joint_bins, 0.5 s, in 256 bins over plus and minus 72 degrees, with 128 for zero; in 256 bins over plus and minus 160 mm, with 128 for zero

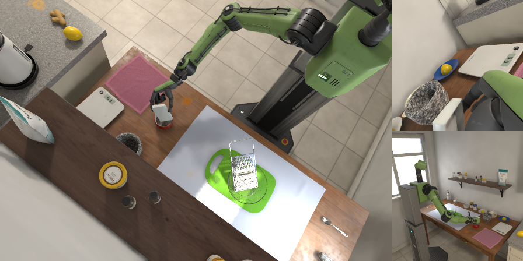R joints -22 54 83 0 137, 469 -483 126, 74 52 -43, 50 -85 -15, 41, tips 15 8 125, 15 83 125, 7 45 63, -10 43 56. Torso joints 768. Camera 834 -176 1274, -31 -10 -94, -58 81 11

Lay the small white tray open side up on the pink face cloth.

124 141 130 124 74 68 128 128 128 128 128 128 128 128 128 128 128 128 128
